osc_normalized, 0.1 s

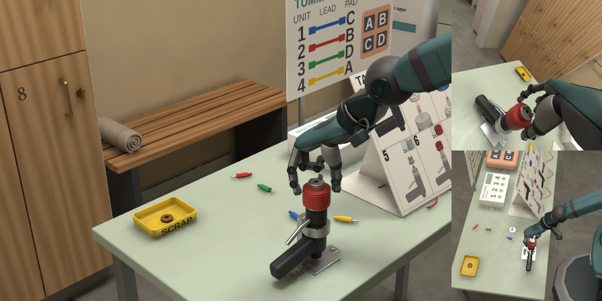R 473 164 157, 0 0 -100, 94 33 0, 23, tips -5 20 124, 36 72 126, 6 44 70. Camera -244 815 704, 75 -49 -44, -57 -82 -5

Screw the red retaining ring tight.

[0.000, 0.000, 0.000, 0.000, 0.000, 0.000, 0.98, 0.022, 0.028, -0.004, -0.018, -0.032, -0.006, 0.000, 0.000, 0.000]
